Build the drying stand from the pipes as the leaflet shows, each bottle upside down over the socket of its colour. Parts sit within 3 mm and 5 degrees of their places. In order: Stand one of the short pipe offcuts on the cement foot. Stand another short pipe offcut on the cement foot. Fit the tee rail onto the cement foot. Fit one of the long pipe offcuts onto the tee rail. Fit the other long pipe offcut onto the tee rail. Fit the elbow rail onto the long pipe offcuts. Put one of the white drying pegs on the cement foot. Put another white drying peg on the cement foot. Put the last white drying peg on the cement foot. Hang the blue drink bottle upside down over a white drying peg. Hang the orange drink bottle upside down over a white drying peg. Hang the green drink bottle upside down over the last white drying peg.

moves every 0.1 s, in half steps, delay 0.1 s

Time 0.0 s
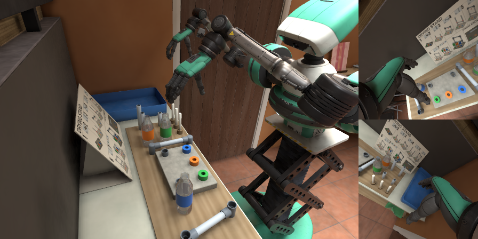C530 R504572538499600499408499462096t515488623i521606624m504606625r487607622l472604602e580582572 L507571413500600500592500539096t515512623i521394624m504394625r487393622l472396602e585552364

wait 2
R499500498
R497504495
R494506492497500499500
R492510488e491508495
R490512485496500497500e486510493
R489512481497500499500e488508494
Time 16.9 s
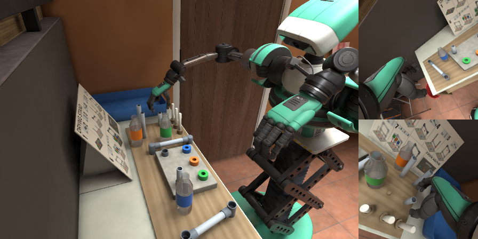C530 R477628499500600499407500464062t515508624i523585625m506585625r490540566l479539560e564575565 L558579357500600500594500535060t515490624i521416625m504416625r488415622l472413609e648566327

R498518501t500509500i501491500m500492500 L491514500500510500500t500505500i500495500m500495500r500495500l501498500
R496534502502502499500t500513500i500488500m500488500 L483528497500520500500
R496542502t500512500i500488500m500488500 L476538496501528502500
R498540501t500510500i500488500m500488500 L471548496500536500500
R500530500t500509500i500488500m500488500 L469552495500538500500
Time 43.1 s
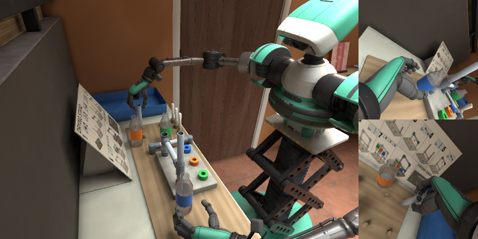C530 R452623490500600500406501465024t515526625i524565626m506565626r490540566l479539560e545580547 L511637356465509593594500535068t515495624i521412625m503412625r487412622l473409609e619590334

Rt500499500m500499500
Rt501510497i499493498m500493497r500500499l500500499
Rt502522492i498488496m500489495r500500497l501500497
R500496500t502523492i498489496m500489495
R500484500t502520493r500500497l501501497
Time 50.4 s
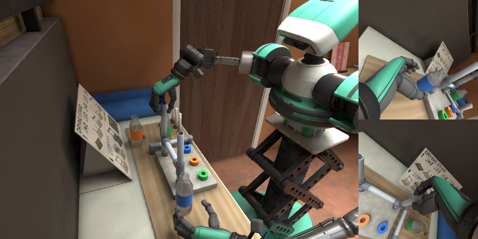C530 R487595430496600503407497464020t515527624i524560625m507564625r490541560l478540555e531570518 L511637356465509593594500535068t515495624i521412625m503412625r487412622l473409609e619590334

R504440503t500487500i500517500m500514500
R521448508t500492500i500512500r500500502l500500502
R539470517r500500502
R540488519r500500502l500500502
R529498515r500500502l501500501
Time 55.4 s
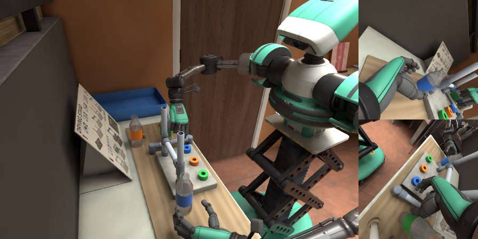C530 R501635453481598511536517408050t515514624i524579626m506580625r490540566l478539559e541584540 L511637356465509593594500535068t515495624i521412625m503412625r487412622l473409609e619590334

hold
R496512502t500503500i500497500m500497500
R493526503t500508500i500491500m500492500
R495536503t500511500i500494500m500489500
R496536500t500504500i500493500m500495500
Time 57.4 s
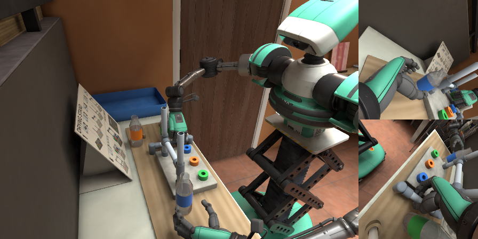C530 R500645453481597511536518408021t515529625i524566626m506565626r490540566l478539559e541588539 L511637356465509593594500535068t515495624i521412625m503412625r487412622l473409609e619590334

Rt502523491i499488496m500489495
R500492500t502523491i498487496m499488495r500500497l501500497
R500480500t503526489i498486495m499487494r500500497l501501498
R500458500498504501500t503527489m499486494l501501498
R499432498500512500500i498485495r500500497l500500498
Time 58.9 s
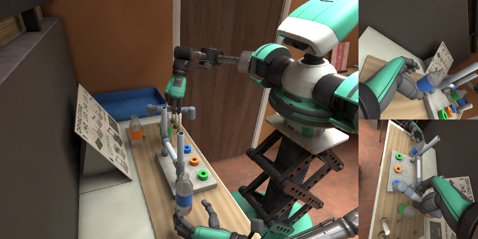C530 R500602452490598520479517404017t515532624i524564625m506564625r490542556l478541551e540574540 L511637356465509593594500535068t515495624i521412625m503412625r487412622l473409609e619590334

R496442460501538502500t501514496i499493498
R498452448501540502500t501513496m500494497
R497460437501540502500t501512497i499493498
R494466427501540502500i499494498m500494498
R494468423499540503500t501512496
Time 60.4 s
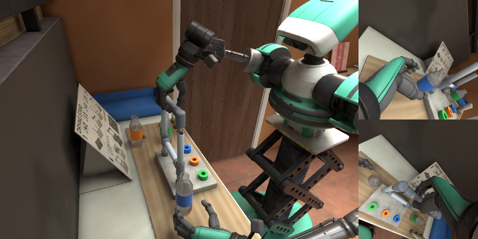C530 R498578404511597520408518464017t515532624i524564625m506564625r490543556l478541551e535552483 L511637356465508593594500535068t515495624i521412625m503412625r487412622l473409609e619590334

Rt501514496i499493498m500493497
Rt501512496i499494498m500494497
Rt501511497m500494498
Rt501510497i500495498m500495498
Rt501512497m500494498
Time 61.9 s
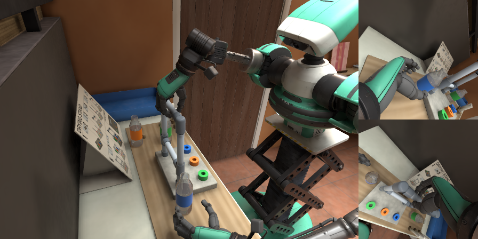C530 R498581403511595528408521467017t515532624i524563625m507564626r490543556l478541551e537553478 L511637356465509593594500535068t515495624i521412625m503412625r487412622l473409609e619590334

R502500499t501511497i499495499m499494497
R503504501502498504500t501510497
R504506500503498505500t501511497
R503510501t501512496i499494498
R501510502
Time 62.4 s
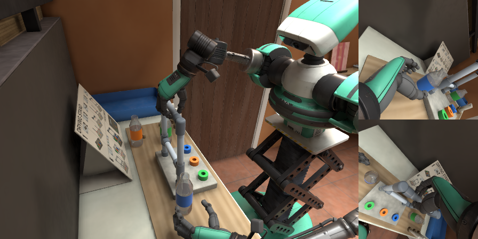C530 R499582403509595529408519466017t515531624i524564625m506564625r490543556l478541551e536553478 L511637356465509593594500535068t515495624i521412625m503412625r487412622l473409609e619590334

R501512502t501512497
R500510500t502515495i499493498m500492497
R500514500t502519494i499491497m500491496
R501518502
R501520502e497504508
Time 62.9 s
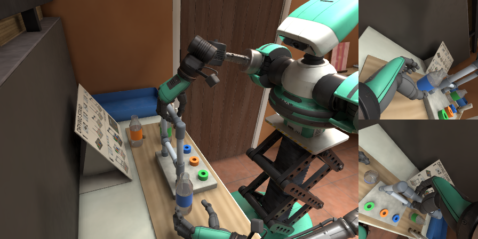C530 R498586403509595529408519466017t515532624i524563625m507563625r490543556l478541551e536555479 L511637356465509593594500535068t515495624i521412625m503412625r487412622l473409609e619590334

R501522502t502519494
R498522501t502521493i498491498m499491497
R498518501t502523492
Rt501514495i499493498m499491497
Rt499499501i500497499m500498500
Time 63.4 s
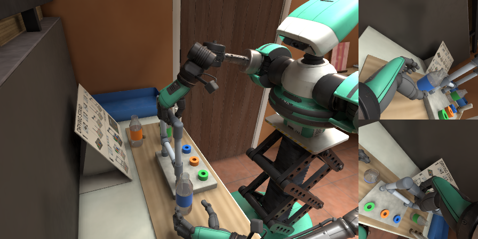C530 R498589403509595529408519466000t516547619i522557624m506556622r490543556l478541551e535556480 L511637356465509593594500535068t515495624i521412625m503412625r487412622l473409609e619590334

Rt500498501i500499500m500501501l500501500
Rt500494502i500501501m500503502
Rt500495502
Rt499487504i501505502m500506503r500499507l501498506
Rt499489503i501505501m501506502r500498507
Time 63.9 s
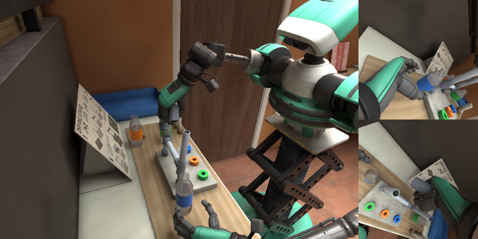C530 R499589403509595529408519466000t516542622i523557624m506558624r490543556l478542551e535556480 L511637356465509593594500535068t515495624i521412625m503412625r487412622l473409609e619590334

Rm501505501r500498506
Rr500500502
Rr500500503l500500502
Rm499499499r500500504
Rm499498499r499500504l500500502
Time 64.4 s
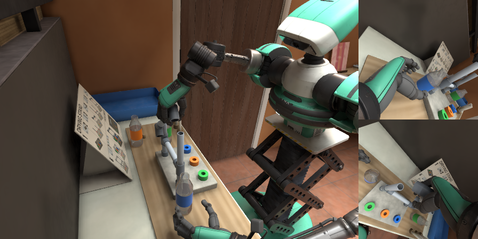C530 R499589403509595529408519466017t515531625i524562625m507566626r490541564l479540557e535556480 L511637356465509593594500535068t515495624i521412625m503412625r487412622l473409609e619590334

Rr499499504
Rm500497499l500499501
Rm500497499
Rm500496499
Rr501500500
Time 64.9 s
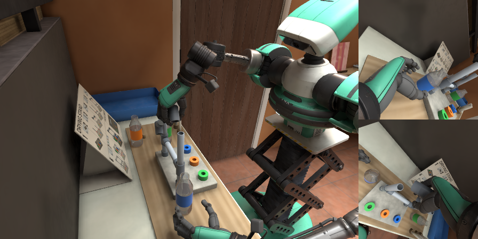C530 R499589403509595529408519466017t515531625i524562625m507564626r489539568l478539559e535556480 L511637356465509593594500535068t515495624i521412625m503412625r487412622l473409609e619590334

Rm499497499
Rr501500499
hold
Rm500498499
Rr500501499
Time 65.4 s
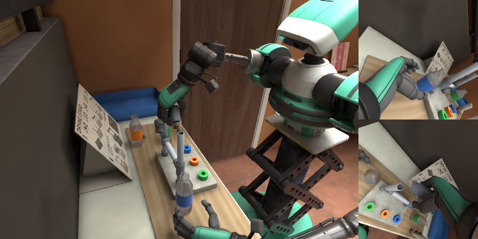C530 R499589403509595529408519466016t515531625i524562625m506562625r491539567l478539559e535556480 L511637356465509593594500535068t515495624i521412625m503412625r487412622l473409609e619590334

hold
Rr499501499
hold
hold
hold
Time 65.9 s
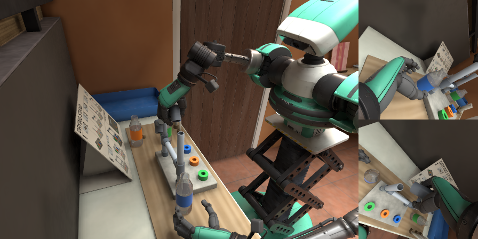C530 R499589403509595529408519466016t515531625i524562625m506562625r490540566l478539559e535556480 L511637356465509593594500535068t515495624i521412625m503412625r487412622l473409609e619590334

R497498499500496500500t500502500i500499500m500498500
R492496497500492500500t500506500i500495500m500495500
R487492495500488500500
R486490493500486500500t500506500i500495500m500495500
R486490493500484500500t500505500i500495500m500494500
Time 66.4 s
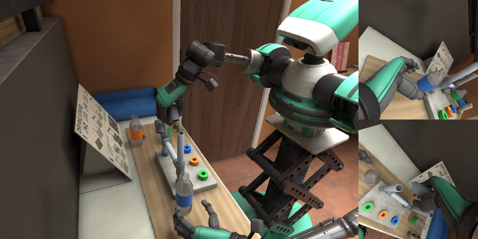C530 R497588403507595529410519461007t515536625i524558625m506558626r490540566l478539559e535556480 L511637356465509593594500535068t515495624i521412625m503412625r487412622l473409609e619590334

R488492494500486500500t500505500i500495500m500494500
R492494497t500505500i500495500m500494499
R497498499501496502500t500506498i499497499m500496498
Rt501513495i498495498m499493496r500500497l501500498
Rt502520491i498492496m499490494
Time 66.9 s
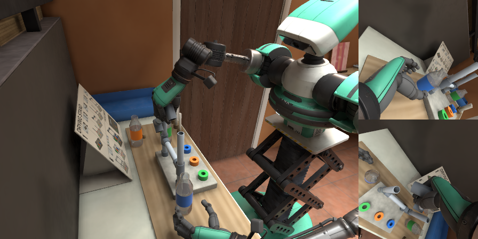C530 R494587402504595530414519453000t515542625i523552625m507553626r490541566l478539559e535556479 L511637356465509593594500535068t515495624i521412625m503412625r487412622l473409609e619590334

Rt502519492i498492496r500500497l501501497
Rr500500497
Rl501500498
R498492501t502513494i499493497m499493496r500500497l500500498 L496496497498498501500t500494500i500505500m501505500r500505500l500505501
R493480499t501510496i499494498m499494497l500500498 L490490494495494503500
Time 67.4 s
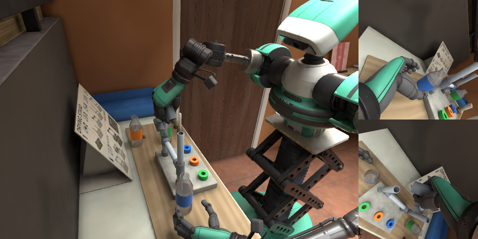C530 R494587402504595530414519453000t515546623i523552625m507552625r490540561l479540555e535556479 L511637356465509593594500535068t515495624i521412625m504412625r487412622l473410609e619590334

R489464496500494500500r500501497l500500498 L477476484489488505500i500505500m500505500r500505500l500504500
R488448494503482501500r500501497l500501498 L462464476482480509500t500495500m500501500
R491440495504472503500t501513495l500501498 L447446463473470513500t500499500m500501500
R499444498503468505500t502515494i498493497m499493496r500501498 L435430451464462513500t500494500i500504500m500502500
R506456504503466507500t502517493i498492497m499492496l500501499 L433416443457458507500t500501500i500501500m500501500
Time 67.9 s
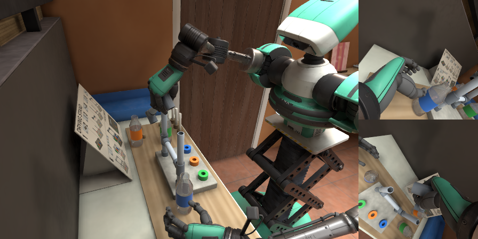C530 R492578401501595531419519445000t515545623i523552625m506552625r490541558l478541552e537552477 L503631351452517586588510546056t515488624i521417625m504417625r487417622l473415609e620588333

R513464509505464506500r500501499l500501499 L437406441453456500500
R520474515504464505500r500501499e492490535 L450400442450458493500i500498500
R528484518504464503500i498491496e489496547 L465398446450462484500
R535492523504464505500 L485400459450468475500e507442492
R539496526504464505500 L507406472451476466500
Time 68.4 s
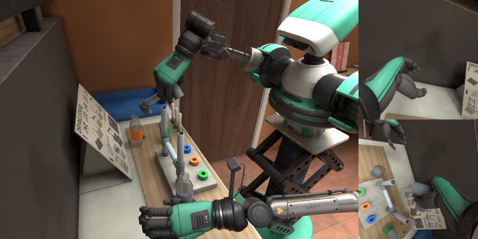C530 R495570403486594532438517423000t515546623i524552625m506551625r490543556l478542551e536549484 L489609335429547552569532565055t515488624i521418625m504418625r487417622l473415609e622581331

R541502529504464505500 L531428494453490458500
R541500529504464503500 L548440517458504454500
R542500529504466503500 L561458540465520450500
R542502529505466502500 L569464558471534452500
R541500527504464505500e496504544 L574468567475546457500e509478500
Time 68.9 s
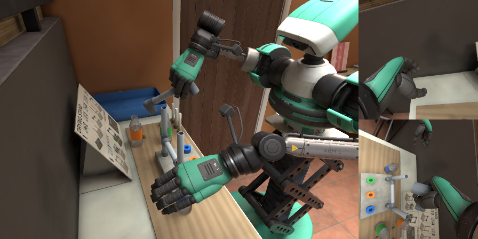C530 R505569411471592527466517407000t515546623i524551625m506551625r490543556l478542551e533552497 L499592336454585524580528553056t515489624i521418625m504418625r487417622l473415609e625562330

R540502528504464505500 L575468570478554464500e516480501
R541498529504464505500 L577468570481558469500
R541500529505464502500 L577464570484560475500
R541502529504464503500 L577464565485560478500
R540506528504466505500 L577464561488562484500
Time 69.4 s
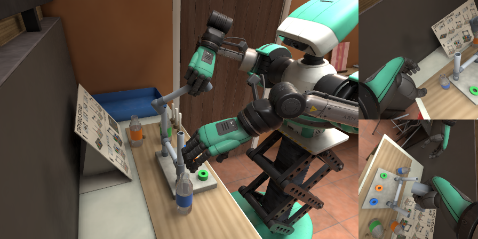C530 R515569418459589520496520402000t515546623i524551625m506551625r490543556l478542551e532554507 L519584353490597520599509507056t515489624i521418625m504418625r487417622l473415609e629557330

R537510527504466505500 L571468551490558487500
R534514526506464504500 L559472541491550491500e507490501
R532520525505464502500 L538480533495536494500
R529526524504464503500t503516493 L512486534502522495500
R528532522504464503500 L489490547508518494500
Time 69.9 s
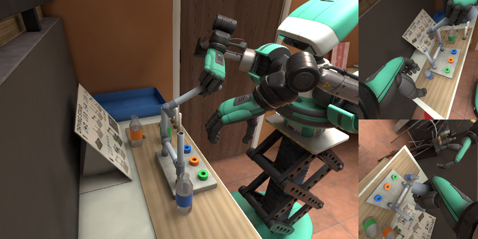C530 R523573424451587509525524406000t515546623i524551625m506551625r490543556l478542551e532559516 L534577364505599513594500465056t515489624i521418625m504418625r487417622l473415609e632554330

R526534521504464505500 L473484570513522494500
R526534521504466505500 L467480589515528495500
R526534521504466505500 L466478600515530495500e422484532
R526534521504464503500 L467478602515530495500e425482538
R526534521504464503500 L467478602514532493500
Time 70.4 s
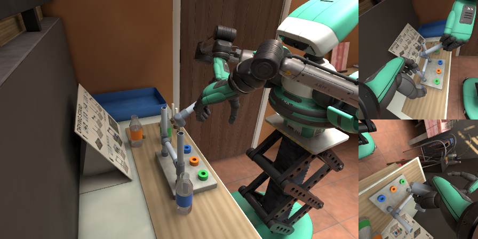C530 R529581428446584496551528419000t515546623i524552625m506551625r490543556l478542551e533565524 L528573384514597521584500446056t515489624i521418625m504418625r487417622l473415609e618552335

R522528518504470503500 L464476601516532492500
R515520513504480503500e507506519 L465478603516532492500
R508510507501488502500 L468482600517530494500
R505504502 L473488597515528495500
L483504577512520497500
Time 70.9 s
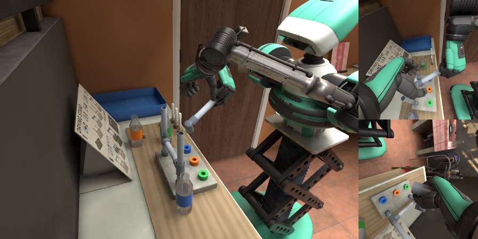C530 R533587431446583486565531431000t515546623i524552625m506551625r490543556l478542551e534569529 L519568410527592528566504425056t515489624i521418625m504418625r487417622l473415609e597551349

L496518548508512498500
R500498500 L503520521
L505512506
hold
hold
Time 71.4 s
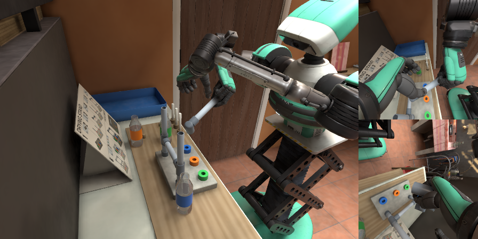C530 R533587431446583486565531431000t515546623i524552625m506551625r490543556l478542551e535569529 L519571419530590531560507421056t515489624i521418625m504418625r487417622l473415609e590554355

hold
L503506496503498501500t500497500i500503500m500503500r500503500l500503500e510500489
L508516494506494504500t500495500i500505500m500505500r500505500l500505500e521506474
L515534489512488507500t500495500i500505500m500505500r500505500l500505500
L520540486518482509500t500495500i500505500m500504500r500504500l500504500
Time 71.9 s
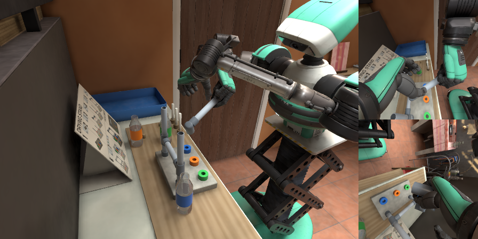C530 R533587432446583486565531431000t515546623i524552625m506551625r490543556l478542551e534570529 L519573418528590534562510422049t515485624i521421625m504421625r487421622l473419609e592555352

L521552488518482509500t501490499i500505500
L520546495515486508500t500499500i500502500
L513542505509492505500t500492499i500505499m500503499
L509538514505496502500t499503500i500499500m500501500
L506532517
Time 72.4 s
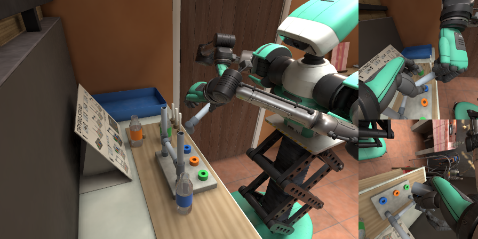C530 R533587431446583486565531431000t515546623i524552625m506551625r490543556l478542551e535569529 L523584418517587547570523432036t515477624i521428625m504426625r487424622l473422609e603564341

L507526514m500499501
Rt503517493 Le500496500
hold
L500498500
hold
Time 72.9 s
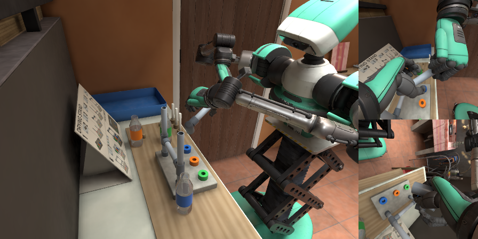C530 R533587431446583486565531431000t515546623i524552625m506551625r490543556l478542551e534569529 L524589420517586547570523432041t515481624i521425625m504425626r487424622l473422609e603565340

hold
Lt500495501i500506500m500506500r500506500l500505500
Lt500489501i500511500m500512500r500512500l500511500
Lt500488500i500512500m500512500r500512500l500512500
Lt501489498i500506499m500504499
Lt500499500i500502500m500502500r500502500l500501500
Lt501492498i500505499m500504499r500505500l500504500
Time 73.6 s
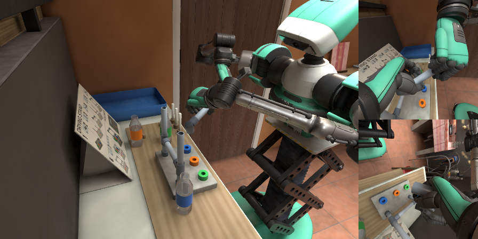C530 R533587431446583486565531431000t515546623i524552625m506551625r490543556l478542551e534569529 L524589420517586547570523432020t515471625i521436626m504436626r487435622l473433609e603565340

Lt502479492i500512496m500508497r501504499l500506500
Rt504517492 Lt504466485i499518493m500510496r501506498
Lt503471488i499514495m500508497r501506498
Lt503475491i499512496m500507498r500504498
Lt502478492i500511497m501506498r500504499
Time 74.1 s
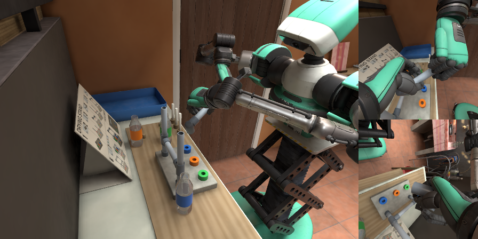C530 R533587431446583486565531431000t516546623i524552625m506551625r490543556l478542551e534569529 L524589420517586547570523432016t515469624i521438625m504438625r487438622l473440609e603565340

Rt503516493 Lt502482494i500509497m501505498r500503499
Lt501487496i500506498m500503498r500502499
Lt501491498i500504499m500502499
Lt500494498i500503499
Rt503512495i498493497m500494497 Lt501492498r501501500
Rt501504498i499498499m500498499 Lt501490497i500504499
Rt500499500i500501500m500501500 Lt501485496i499506498m500503499r500502500
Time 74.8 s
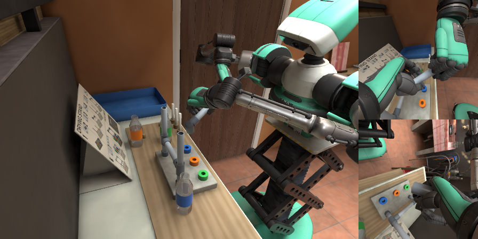C530 R533587431446583486565531431000t516546623i524552625m506551625r490543556l478542551e534569529 L524589420517586547570523432018t515471624i521438625m504437625r487437622l473440609e603565340

Rt500499500i500501500 Lt501482494i499508497m500504498r500503499
Rt500499500i500502500m500502500 Li499509497m500505498
Rt500497500i500503500m500503500 Lt502482494i500510497m500506498r500503499l500501500
Rt500493500i500506500m500506500r500499502l500499501 Lt502480494i500511497
Rt500486501i500511500m500512500r500497503l500500503 Lt501480493
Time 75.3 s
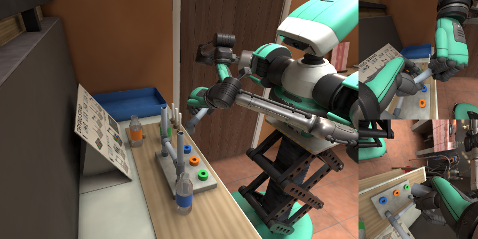C530 R533587431446583486565531431000t516543623i524556625m506555625r490543556l478542551e535569529 L524589420517586547570523432016t515469624i521438625m504438625r487438622l473440609e603565340

Rt500482501i500515500m500516500r500498506l500499504 Lr501503499
Rt500480501i500518501m500518501r500499504l501497504 Lt500483495i500511497
Rt499482500i500516500m500516500r500500503l501498505 Lt500486495i500509497m500505498
Rr500500502 Lt500487496i500508497r500502499
Rr500500502 Lt499490497i499507498m500503499
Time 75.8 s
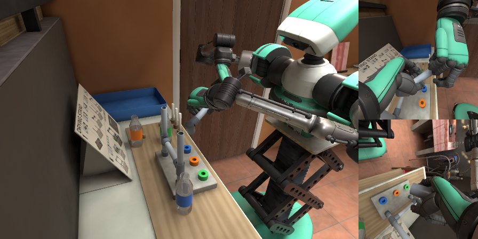C530 R533587431446583486565531431042t515519625i524577626m506576625r490540562l478539556e535569529 L524589420517586547570523432017t515469624i521438625m504438625r488438622l473441609e603565340

Rr500500502l500500502 Li499506498r500501500
Rr500500502 Lt500487497i499507498m501503499
Rr500500502 Li500507498
Rr500500502
Lt500488497
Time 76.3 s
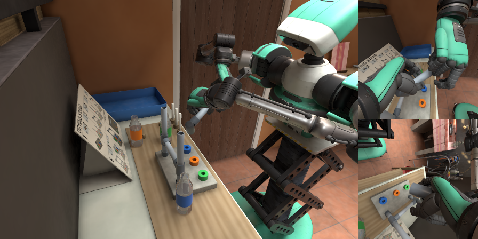C530 R533587431446583486565531431053t514513624i524581625m506581625r490540565l478539560e534569529 L524589420517586547570523432017t515470624i521438625m504438625r488438622l473441609e603565340

Lt499490497i500506498
Lt499492497i500505498m500503499
Lt499493498i500505499m500502499
R502498499 Lt499492498
R503496501 Lt500487496i500507498m500503499
R504490500 Lt500484496i499508498m500504499r500502499
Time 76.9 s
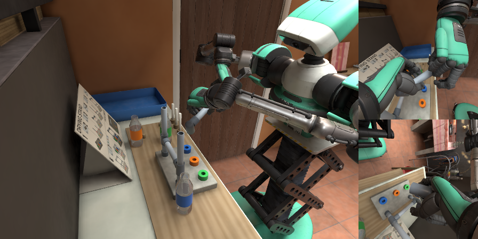C530 R533587431446583486565531431053t514513624i524581625m506581625r490540566l478539560e534569529 L524589420517586547570523432018t515471624i521438625m504438625r488438622l473441609e603565340

R507484501 Lt500485496i499507498
R513474500
R518466500 Lt500489497
R523454502 Lt500491498i500506498m500503499r500501500
R528446502 Lt499493498i500505498
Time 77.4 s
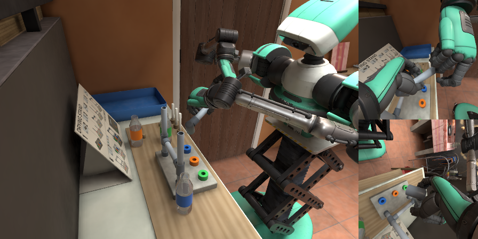C530 R535582432446583486565531431053t514513624i524581625m506581625r490540566l478539560e534567528 L524589420517586547570523432017t515470624i521438625m504438625r487438621l473441609e603565340

R529440502 Lt499494499i500504499
R529440502 Lt499495498i500503499m500502499
R526450503500502500500e500470487 Lt500494498
R520462508499504498500e504476498
R515474526496514497500e510484522 Lt500490498i500504499
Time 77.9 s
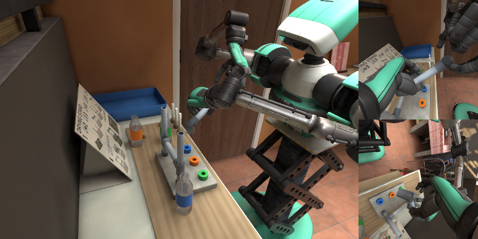C530 R542568432446583486565531431053t514513624i524581625m506581625r490540566l478539560e534560524 L524589420517586547570523432018t514471624i521438625m504438625r487438622l473441609e603565340

R512478545495526494500 Lt501486496i500507498m500503499
R511488561491534491500 Lt501483496i500508498m500504499r500502499
R507496565490538489500
R498500565490540489500 Lt501485496
R490500562490540489500 L500498500t500489497i500507498
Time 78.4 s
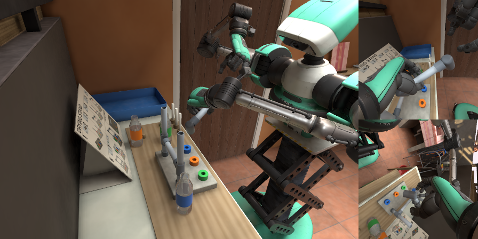C530 R545564444448585493550524417053t514513624i524581625m506581625r490540566l478539560e538559535 L524589420517586547570523432017t515470624i521438625m504438625r487438621l473441609e603565340

R482500560491538491500 L499486498t500492498i500506498m500503499r500501500
R475498559491538491500 L497472499497496499500t499495498i500504498
R467498556491538491500 L492464497493486499500t499496499i499503499m500502499
R459498555490538489500 L484462494488474497500t500496499i499502500m500501500
R456500552491538491500 L479464492485466496500t501492498i500503499
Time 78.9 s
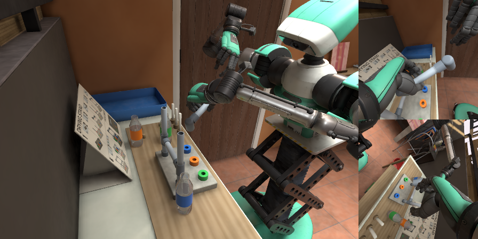C530 R540564459455589502521513403053t514513624i524581625m506581625r490540566l478539560e548563550 L523584420516587546572522435018t514471624i521438625m504438625r487438622l473441609e603563340

R454504548491538491500 L479466492482464495500t501488497i500505498m500502499
R456512543491540491500 L479470492482464495500t501490498i500505499e508436516
R458520538491540491500 L476472491482464495500t500490498m500503499l500501500
R464532531491538491500 L473476490483464497500t500488497i500507498m501504499r500502499
R465542523491538491500 L471482490481462498500t500490498
